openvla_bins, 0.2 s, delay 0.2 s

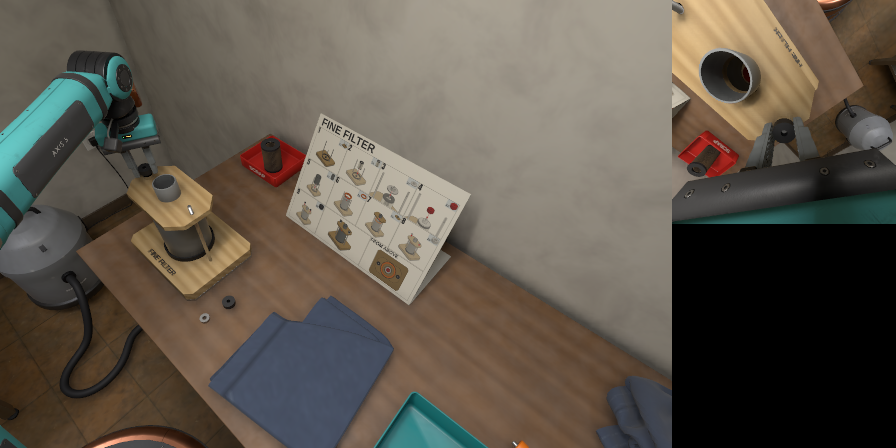R -431 -124 882, -2 65 76, -93 28 -26, 27. Base. Camera 1654, 1 -65 -76

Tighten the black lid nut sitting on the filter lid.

128 128 128 126 182 189 0 128 128 128
